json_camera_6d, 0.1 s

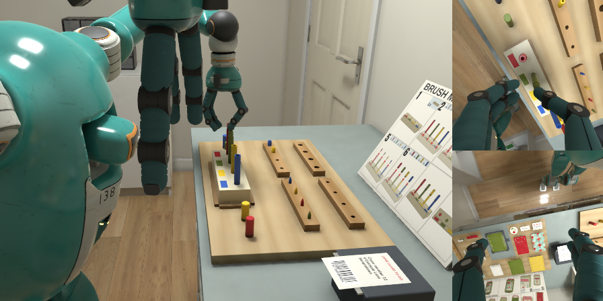R -46 -13 355, -1 93 38, 4 -38 93, 126, tips 0 -75 146, 12 74 147, -12 74 147. L -4 -65 1045, 1 93 36, 91 14 -39, 22, tips 0 18 143, 12 -21 146, -12 -21 146. Base. Camera 493, 1 -93 -37
{"right": {"position": [-0.046, -0.013, 0.355], "rotation": [-0.999, -0.029, 0.035, 0.044, -0.376, 0.926], "gripper": 0.126, "thumb": [0.000, -0.075, 0.146], "index": [0.012, 0.074, 0.147], "middle": [-0.012, 0.074, 0.147]}, "left": {"position": [-0.004, -0.065, 1.045], "rotation": [0.416, -0.335, 0.846, 0.909, 0.138, -0.392], "gripper": 0.022, "thumb": [0.000, 0.018, 0.143], "index": [0.012, -0.021, 0.146], "middle": [-0.012, -0.021, 0.146]}, "base": [0.000, 0.000, 0.000]}

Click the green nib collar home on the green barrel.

{"right": {"position": [-0.045, -0.014, 0.356], "rotation": [-0.999, -0.029, 0.035, 0.043, -0.375, 0.926], "gripper": 0.126, "thumb": [0.000, -0.075, 0.146], "index": [0.012, 0.074, 0.147], "middle": [-0.012, 0.074, 0.147]}, "left": {"position": [-0.007, -0.056, 1.051], "rotation": [0.416, -0.332, 0.847, 0.909, 0.164, -0.382], "gripper": 0.028, "thumb": [0.000, 0.025, 0.147], "index": [0.012, -0.021, 0.146], "middle": [-0.012, -0.021, 0.146]}, "base": [0.000, 0.000, 0.000]}
